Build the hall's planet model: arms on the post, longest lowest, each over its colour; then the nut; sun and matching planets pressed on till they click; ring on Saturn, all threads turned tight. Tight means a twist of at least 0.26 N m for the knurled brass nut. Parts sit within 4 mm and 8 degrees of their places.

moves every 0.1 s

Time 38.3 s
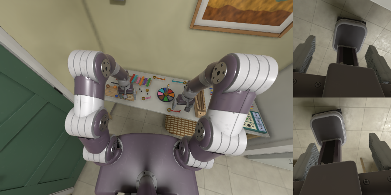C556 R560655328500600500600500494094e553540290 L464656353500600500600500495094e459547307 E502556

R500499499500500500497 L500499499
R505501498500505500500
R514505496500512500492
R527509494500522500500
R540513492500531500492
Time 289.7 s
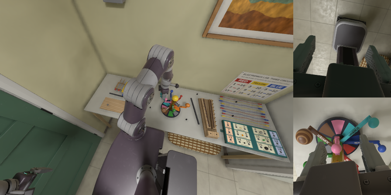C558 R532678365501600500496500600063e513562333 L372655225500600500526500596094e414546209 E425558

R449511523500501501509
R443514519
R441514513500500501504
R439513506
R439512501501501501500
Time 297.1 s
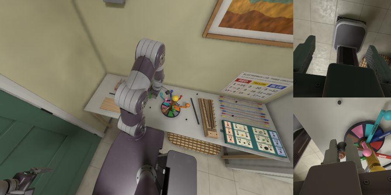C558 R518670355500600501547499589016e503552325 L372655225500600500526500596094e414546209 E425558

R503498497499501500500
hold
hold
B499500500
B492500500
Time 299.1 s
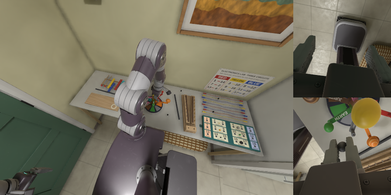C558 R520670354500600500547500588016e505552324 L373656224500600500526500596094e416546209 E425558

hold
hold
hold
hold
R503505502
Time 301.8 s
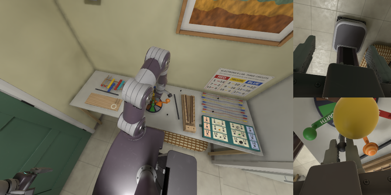C558 R525685359501600500547500588016e511565335 L372656225500600500526500596094e415546210 E425558

R499504499
R499500499499500500513
R499499499
hold
hold
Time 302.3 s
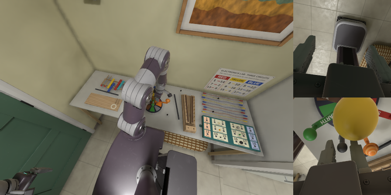C558 R525685358501600499547501588029e510564334 L372655224500600500526500596094e414546209 E425558

R500497498
R500488499
R499478500501500500518
R497467499501501500500
R494461498500502500534
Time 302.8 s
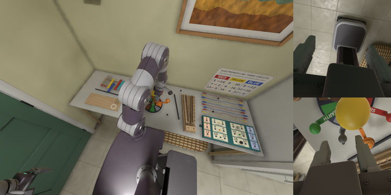C558 R524674358501600500548500588062e507558329 L372655224500600500526500596094e414546209 E425558

R491468498499502500500
R488479499499503501518
R479486500500506501500
R468489499500509500507
R453492499500513500500
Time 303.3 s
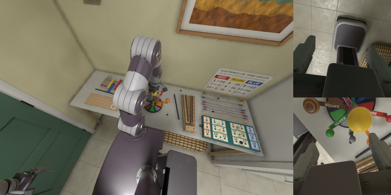C558 R515665358501600500556500583094e499549324 L372655224500600500526500596094e414546209 E425558

R441494498500516501500
R435497498500518501500
R433499498500519501500
R433500497500519502500
R433499497500519502500
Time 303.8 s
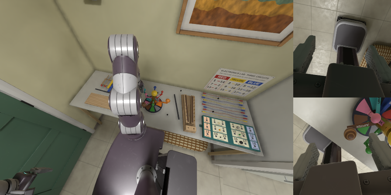C558 R482664358502600500580499560094e482547323 L372656224500600500526500596094e415546209 E425558

R434499498500519502500
R433500498500518502500
R433500497500518502500
R434500497500519502500
R435504497500519502500
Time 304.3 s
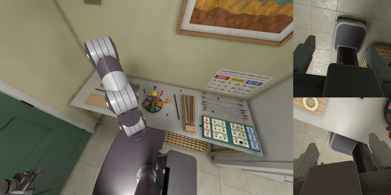C558 R443664358501600500597499526094e463549323 L372656224500600500526500596094e415546209 E425558

R437512497500518502500
R444526498500515502500
R453540498500513501500
R468553499500509501500
R481560499501506502500
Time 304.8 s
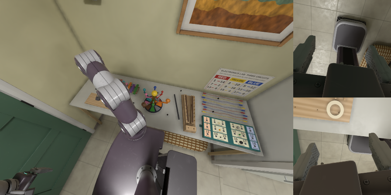C558 R419684358502600499600498502094e444565329 L372656224500600500526500596094e415546209 E425558

R489559499
R493554499501502501500
R495541499
R497527498501501501500
R499513499
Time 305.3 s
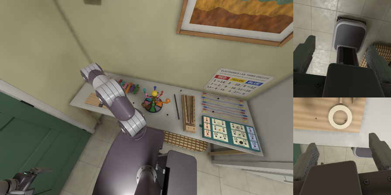C558 R416705358501600500600499499094e436585335 L373656224500600500526500596094e415546209 E425558

R501503499500500501500
hold
R501499499
R501501500500500500489
R500508505499500500500
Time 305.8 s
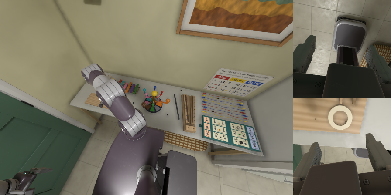C558 R416707358500600499600500499083e436587336 L372656224500600500526500596094e415546209 E425558

R500516510497500501489
R501525512496500501500
R501531512497500501500
R501533507
R500530502500500500500
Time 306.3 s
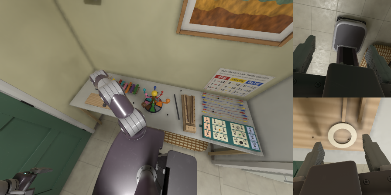C558 R416722364500600494600500499072e436602342 L372656224500600500526500596094e415546209 E425558

R501523499
R501514498
R501506498
hold
R500500499
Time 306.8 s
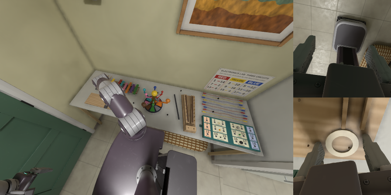C558 R416728364500600494600500499072e435609342 L372656224500600500526500596094e415546209 E425558

hold
hold
hold
R500499500500500501483
hold
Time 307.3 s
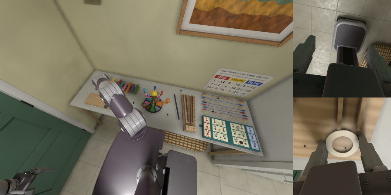C558 R416728364500600494600500499059e435609342 L372656224500600500526500596094e415546209 E425558

hold
hold
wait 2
R501497499
R501489499
R501478499
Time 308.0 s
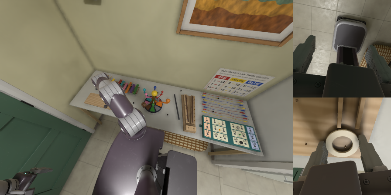C558 R416725364499600495600501499059e436607342 L373656224500600500526500596094e415546209 E425558

R501466499
R502456499
R504447499
R506441499
R507437499
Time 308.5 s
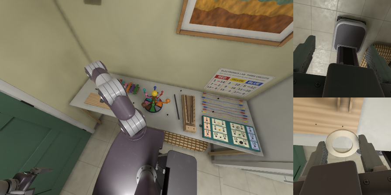C558 R417703364499600495600501499059e439585339 L373656224500600500526500596094e415546209 E425558

R509436499
R514436499
R521439500
R534448501
R547459501500499499500
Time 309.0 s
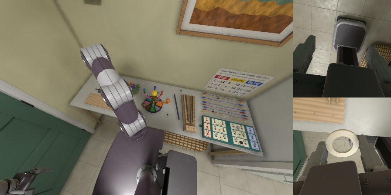C558 R430669364498600495600502499059e452560331 L373656224500600500526500596094e415546209 E425558

R557474502
R563487502501499499500
R566495502
R567498502
R566499502501499498500
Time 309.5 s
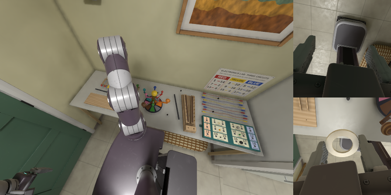C558 R459664365498600496600502500059e471551328 L372656224500600500526500596094e415546209 E425558

R567499502
R567499502
R567499502501500498500
R567499502502499498500
R567499501
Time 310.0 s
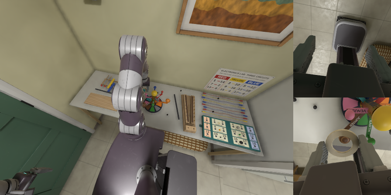C558 R497664366499600498600501502059e488550328 L372656224500600500526500596094e415546209 E425558

R567500501
R567502502501499499500
R565506502
R562512501501500498500
R549522501501500498500
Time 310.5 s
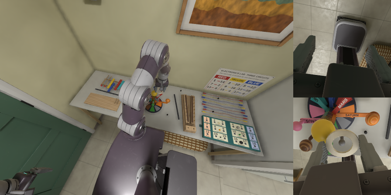C558 R527667367499600499600501503059e507556330 L372655224500600500526500596094e414546209 E425558

R534530500
R520529500
R511522499
R505511499
hold
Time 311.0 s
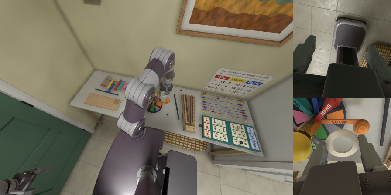C558 R538679367500600500600500503059e515565334 L372655224500600500526500596094e414546209 E425558

R500499499
hold
R501500499
R506505498499500500500
R512512496498500500500
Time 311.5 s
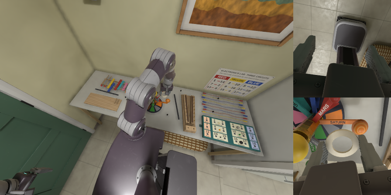C558 R539680367500600499600500503059e516566335 L372655224500600500526500596094e414546209 E425558

R519521494497500499500
R525526492496500499500
R523527492496500499500
R517525494497500499500
R509520497
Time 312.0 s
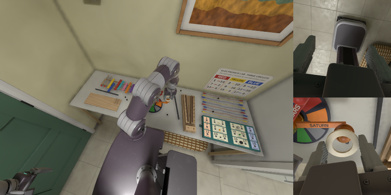C558 R549695364500600492600500503059e524579338 L372655224500600500526500596094e414546209 E425558

R503515498
R500511498
R499509499
R500507499
R500507499
